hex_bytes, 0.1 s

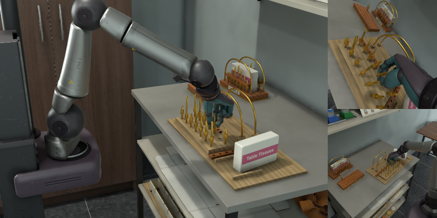R 163 604 1242, 0 100 0, 61 0 79, 10, tips 15 34 124, 24 58 126, 7 59 125, -10 40 66, -22 39 59. Base. Camera 668, 0 41 91, 100 0 0

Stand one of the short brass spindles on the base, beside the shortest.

800800800800800800FAA8018128008017EB8028007F0801800800800800800800800800800
